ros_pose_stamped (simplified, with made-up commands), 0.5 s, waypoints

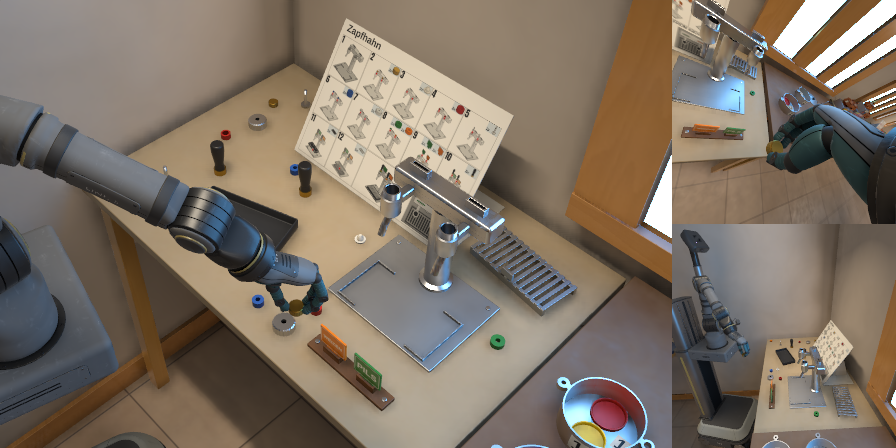R 401 -262 303, 0 0 -100, 89 -46 0, 16, tips 13 24 105, 20 53 105, 6 52 106. Base. Camera 85 -868 1198, 36 58 -73, 85 -52 1
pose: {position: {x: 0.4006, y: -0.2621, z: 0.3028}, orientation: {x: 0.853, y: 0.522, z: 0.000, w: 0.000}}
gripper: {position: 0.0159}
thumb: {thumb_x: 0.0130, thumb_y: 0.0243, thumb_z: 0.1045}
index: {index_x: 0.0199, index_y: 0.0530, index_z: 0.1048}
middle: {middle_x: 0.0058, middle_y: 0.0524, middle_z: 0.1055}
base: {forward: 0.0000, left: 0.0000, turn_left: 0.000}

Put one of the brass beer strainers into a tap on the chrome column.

pose: {position: {x: 0.3990, y: -0.2620, z: 0.3034}, orientation: {x: 0.855, y: 0.519, z: 0.000, w: 0.000}}
gripper: {position: 0.0013}
thumb: {thumb_x: 0.0130, thumb_y: 0.0312, thumb_z: 0.1027}
index: {index_x: 0.0195, index_y: 0.0505, index_z: 0.1040}
middle: {middle_x: 0.0055, middle_y: 0.0476, middle_z: 0.1037}
base: {forward: 0.0180, left: 0.0033, turn_left: 0.019}
